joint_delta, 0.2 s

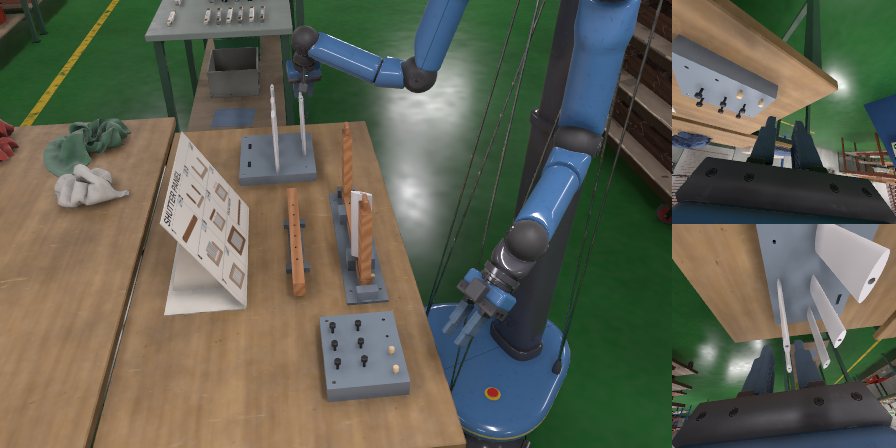R joints 39 9 101 -27 -96 60, 367 -577 255, -13 -48 -87, 97 -26 0, 30. L joints 32 -13 99 23 -50 -36, 453 375 141, 66 7 -75, -10 99 0, 24. Torso joints 845. Base. Camera 986 1000 982, -34 -74 -59, -90 43 -2

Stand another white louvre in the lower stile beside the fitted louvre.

R531530453497518512500 L501500499501500499500 B500500500
